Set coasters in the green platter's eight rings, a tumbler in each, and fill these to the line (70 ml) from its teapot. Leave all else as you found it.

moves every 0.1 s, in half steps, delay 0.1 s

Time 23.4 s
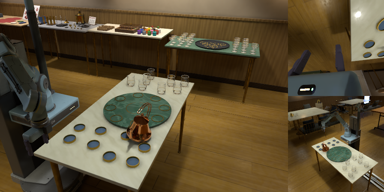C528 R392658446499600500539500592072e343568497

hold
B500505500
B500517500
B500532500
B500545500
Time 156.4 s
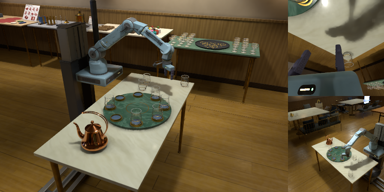C528 R543669654500600500453500588072e475580683

R576522577502492500500
R576522577500492500500
R578522579500490500500
R578522577500490500500
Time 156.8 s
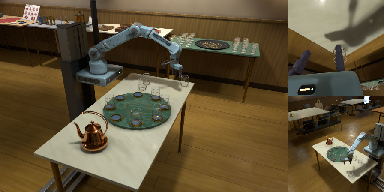C528 R560673671500600500447500585072e486591691

R574522574500492500500
R569520572500492498500
R555516556500494498500
R539510538500494500500
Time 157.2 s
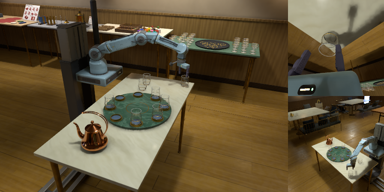C528 R576678687500600500442500581072e496607700

R518506518
R505502505
hold
hold
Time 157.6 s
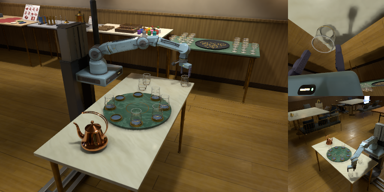C528 R579679691500600500440500580072e500616703

R500514498
R500530496
R501544496
R502546498
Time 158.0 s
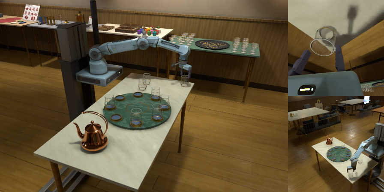C528 R580683690500600500440500580072e500617703

R502538498
R501528496
hold
R500504500
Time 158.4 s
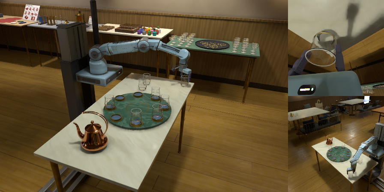C528 R580690690500600500440500580072e501622702

hold
R500500500500500500485
hold
hold
hold
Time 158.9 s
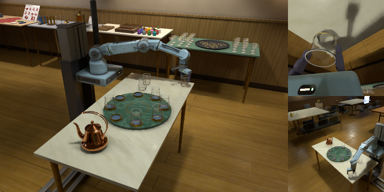C528 R580690690500600500440500580065e501622702

R500500500500500500492
hold
hold
hold
R496488499
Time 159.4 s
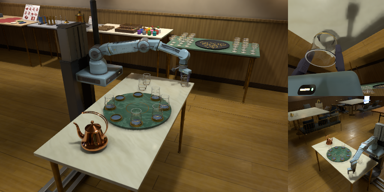C528 R580690690500600500440500580061e501622702

R489468495
R474456487
R455460477
R438468469
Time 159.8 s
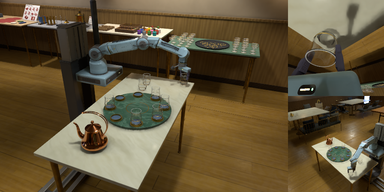C528 R577685688500600500440500580061e499614701

R425478463
R412486456
R406490453
R404492453
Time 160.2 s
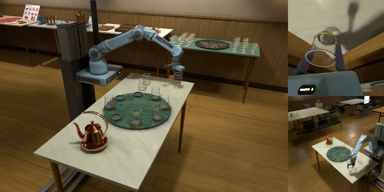C528 R561680680500600500440500580061e489594695

R404494453
R401492452
R403490451
R404490453
